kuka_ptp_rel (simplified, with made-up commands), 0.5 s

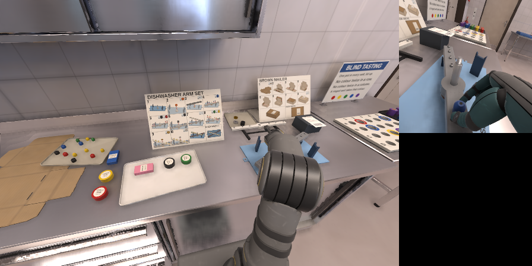R joints 20 14 -17 106 -49 27 114, 453 -346 67, 48 -12 -87, -19 -98 3, 10, tips 13 24 104, 13 54 106, 5 37 56. Torso joints 463. Base. Camera 24 141 565, 78 -16 -61, -20 -98 0

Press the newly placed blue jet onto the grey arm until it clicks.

PTP_REL {A1 2.25, A2 -1.70, A3 1.78, A4 -1.75, A5 6.01, A6 1.73, A7 -6.45}
GRIP(11.3)
SET_thumb({thumb_x -0.3, thumb_y 1.5, thumb_z 0.0})
SET_index({index_x 0.0, index_y -1.9, index_z 0.1})
SET_middle({middle_x 0.0, middle_y -1.0, middle_z 5.9})
